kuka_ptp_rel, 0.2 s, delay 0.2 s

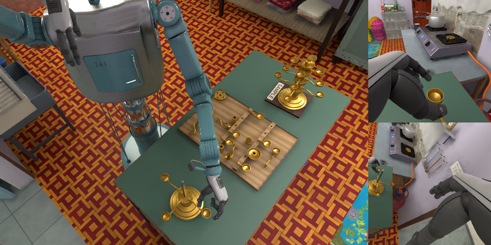R joints 148 20 -80 107 -69 100 -89, 287 -30 1455, 0 0 -100, 100 0 0, 96, tips 15 -12 123, 21 106 124, 4 106 125. L joints 34 17 -15 62 18 -36 61, 665 269 959, 45 -51 -74, -77 -64 -3, 37, tips 15 -11 124, 15 -82 125, 6 -44 74. Torso joints 445. Base. Camera 909 209 1939, -54 3 -84, 15 99 -7

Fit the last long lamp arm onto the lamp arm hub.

R: PTP_REL {A1 -0.01, A2 0.10, A3 0.01, A4 0.08, A5 0.01, A6 0.00, A7 -0.01}
L: PTP_REL {A1 -1.12, A2 7.41, A3 -2.09, A4 3.37, A5 9.45, A6 -2.37, A7 -8.59}
L: GRIP(36.4)
